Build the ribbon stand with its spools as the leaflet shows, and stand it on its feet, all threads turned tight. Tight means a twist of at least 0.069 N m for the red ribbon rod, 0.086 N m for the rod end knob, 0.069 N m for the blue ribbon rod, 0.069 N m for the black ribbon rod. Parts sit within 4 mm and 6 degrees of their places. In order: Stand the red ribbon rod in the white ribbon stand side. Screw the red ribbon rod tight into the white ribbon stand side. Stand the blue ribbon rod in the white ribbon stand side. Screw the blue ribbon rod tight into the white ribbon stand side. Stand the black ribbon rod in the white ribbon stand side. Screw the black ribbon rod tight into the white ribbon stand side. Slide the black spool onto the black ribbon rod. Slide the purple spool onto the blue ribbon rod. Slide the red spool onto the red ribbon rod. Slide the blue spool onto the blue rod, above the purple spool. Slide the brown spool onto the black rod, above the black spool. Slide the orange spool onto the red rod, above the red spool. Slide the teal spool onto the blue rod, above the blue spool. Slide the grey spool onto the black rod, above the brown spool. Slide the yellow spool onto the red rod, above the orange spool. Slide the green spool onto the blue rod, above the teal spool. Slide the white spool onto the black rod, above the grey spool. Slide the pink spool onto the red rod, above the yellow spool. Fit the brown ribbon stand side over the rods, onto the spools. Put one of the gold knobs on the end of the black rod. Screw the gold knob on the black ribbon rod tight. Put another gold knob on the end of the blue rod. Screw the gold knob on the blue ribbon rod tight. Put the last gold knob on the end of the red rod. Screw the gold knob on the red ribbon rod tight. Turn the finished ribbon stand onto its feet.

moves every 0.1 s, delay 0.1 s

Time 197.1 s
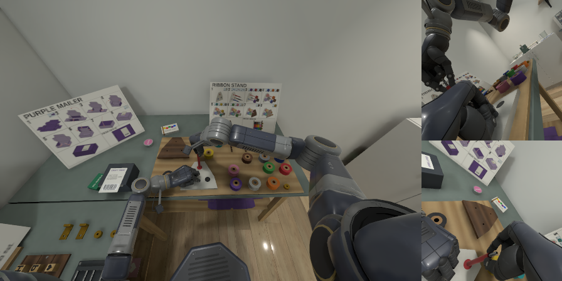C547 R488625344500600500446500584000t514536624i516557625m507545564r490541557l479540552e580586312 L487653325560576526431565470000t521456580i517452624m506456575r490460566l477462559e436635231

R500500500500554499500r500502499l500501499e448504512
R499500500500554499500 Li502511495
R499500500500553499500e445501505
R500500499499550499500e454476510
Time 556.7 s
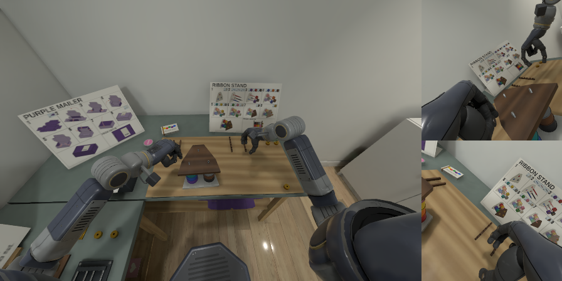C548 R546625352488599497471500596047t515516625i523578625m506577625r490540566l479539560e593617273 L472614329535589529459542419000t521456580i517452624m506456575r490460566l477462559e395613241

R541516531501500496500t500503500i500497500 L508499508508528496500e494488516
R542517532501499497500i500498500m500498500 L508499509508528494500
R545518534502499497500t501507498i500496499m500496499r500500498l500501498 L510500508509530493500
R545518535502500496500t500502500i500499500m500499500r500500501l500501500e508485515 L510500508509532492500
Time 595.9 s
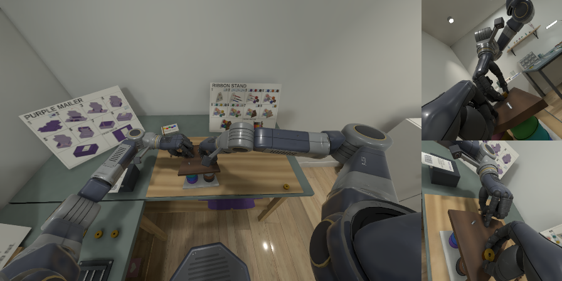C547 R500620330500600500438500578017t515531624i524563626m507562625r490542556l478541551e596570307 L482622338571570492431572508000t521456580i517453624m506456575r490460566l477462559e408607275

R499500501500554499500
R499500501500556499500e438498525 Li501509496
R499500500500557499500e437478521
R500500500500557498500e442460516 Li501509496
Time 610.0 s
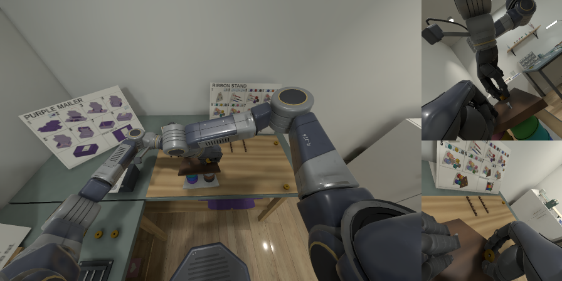C548 R500620330501600501582499558017t516530624i524561625m506562625r490543556l478542551e552553321 L482622338571570492431572508000t521456580i517452625m506456575r490460566l477462559e408607275

Rt501503499i500498499m500499499e499490499
R500499500500499500500t500499500i500501500m500501500
R500500500500495500500t500498500i500502500m500502500
R500500500500477500500t500497500i500503500m500503500e514490499
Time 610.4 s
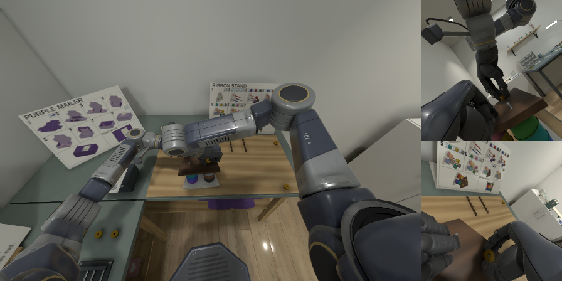C547 R500620330501600501581499558019t516528624i524562625m507563625r490543556l478542551e552551321 L482622338571570492431572508000t521456580i517452625m506456575r490460566l477462559e408607275

R500500500499457500500t500496500i500504500m500504500
R501500500499447500500t500495500i500507500m500505500r500498503l500499501e539482493
R501500500500445500500t500498500r500499503l501498505
R501500499500445500500r500498507l500499504e554488485
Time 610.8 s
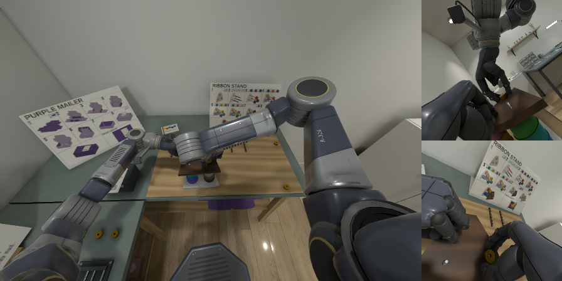C547 R500620330501600500539500592028t515524624i524567626m507567625r490543557l478541551e562545320 L482622338571570492431572508000t521456580i517452625m506456575r490460566l477462559e408607275

R500500499499446501500i499501500m500501500l500499503e556488479
R500500499499451501500r500500504l500500502
R500499500500458501500r500500502
R500500500500462501500r500500502l501500502e532502483
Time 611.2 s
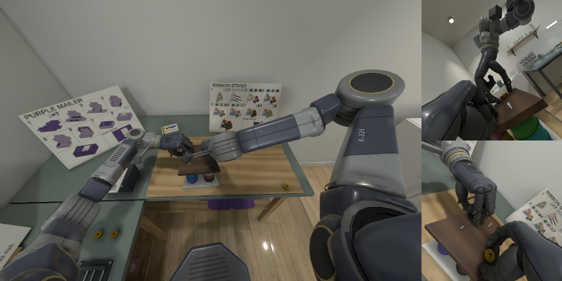C547 R500620330501600500469501595031t515524624i524570626m507570625r490541563l478540556e584540312 L482622338571570492431572508000t521456580i517452624m506456575r490460566l477462559e408607275

R500500501500466501500e525511487
R500500501499469501500l500500502 Li503515494
R500500501499471500500r500500501l500500502
R500499502500471500500
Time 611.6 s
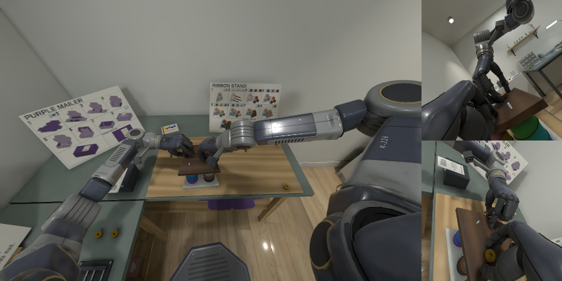C547 R500620330501600500419501559031t515524624i523570626m507570625r490541565l479540558e595542306 L482622338571570492431572508000t521456580i517453624m506456575r490460566l477462559e408607275

R499500501500471501500e510533500
R499500500500471501500e511552501
R500500500500470500500e502559503
R500500500500465500500e491556506
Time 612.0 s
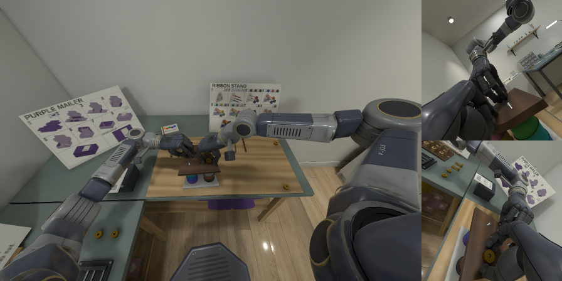C547 R500620330500600500402500520031t515524624i523570626m507570625r490541566l478539559e599555305 L482622338571570492431572508000t521456580i517453624m506456575r490460566l477462559e408607275

R500501500500456499500 Li503514494
R500501500500448499500
R499500500500445500500e456506524
R499500500500455500500 Li503512495
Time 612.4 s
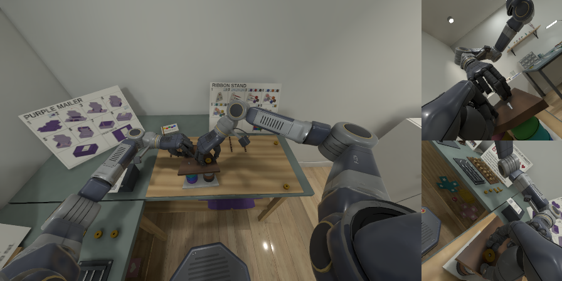C547 R500619330500600500410500457031t515524624i523570626m507570625r490541566l478539559e590572310 L482622338571570492431572508000t521456580i517454624m506456575r490460566l477462559e408607275

R499499500500477500500
Li502512495
R500500500501499499500 Li502512495
hold
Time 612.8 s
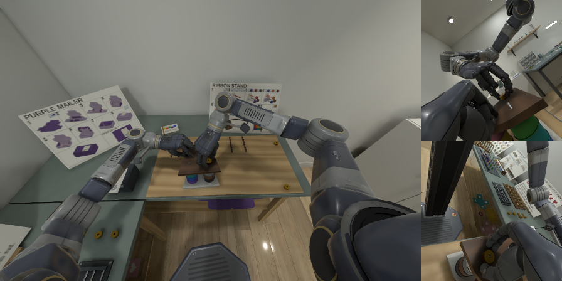C548 R500620330500600500435499424031t515524624i523570626m507570625r490541566l478539559e581572315 L482622338571570492431572509000t521456580i517453624m506456575r490460566l477462559e408607275

Li498511495
R500500500
Rt500503500i500496500m500497500
R500500500500501500500t500504500i500494500m500495500 Li502512495
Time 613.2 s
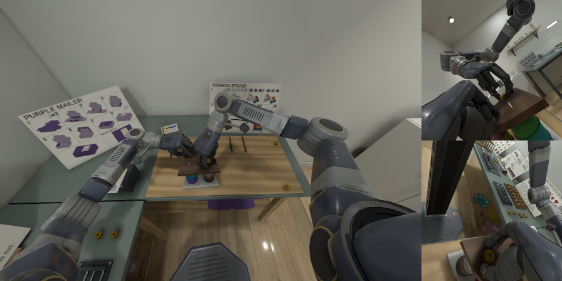C548 R500620330500600500435500424031t515524624i523570626m507570625r490541566l478539559e580572315 L482622338571570491431572508000t521456580i517453624m506456575r490460566l477462559e408607275

hold
R500501501500501500500t499504500i500494500m500495500
R500500500500501500500i500494500m500495500 Li498510495
R500499498500501500500t500504500i500499500m500495500 Li496511495
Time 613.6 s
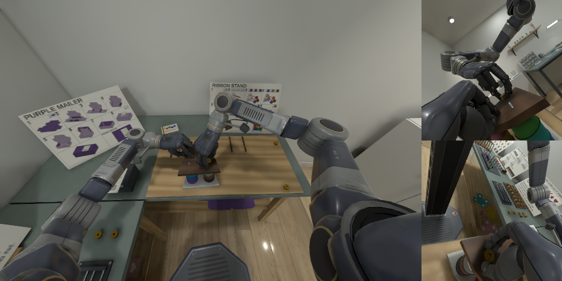C548 R500620330500600500434500425022t515528624i523564626m507565625r490541566l478539559e580572315 L482622338571570492431572508000t521456580i523453624m506456575r490460566l477462559e408607275

Rt501500500i500498499m500499500 Li497510495
R500500500500501500500t501506499i500496499m500499499r500500499 Li502513494
R500500500500503500500t501510497i499494498m500497498r500500497l501500497
R501500500500521500500e518499492 L502511500
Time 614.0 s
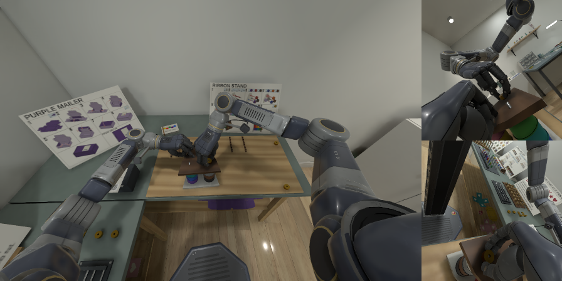C547 R500620330500600501433501425020t515527625i524562626m507562626r490541566l478539559e581572315 L482622338571570492431572508000t521456580i517451625m506456575r490460566l477462559e408607275

R501501500500541500500t501511498i499494499m499496499r500500497 Li503515494
R501500500500550500500t502510498r500500497l501500498e539494479
R500500500501552501500t502512497i499493498l501500498e535482480 L502511500i503514494
R500500500501547501500t503513496m500495498r500500497l500500498e525472485
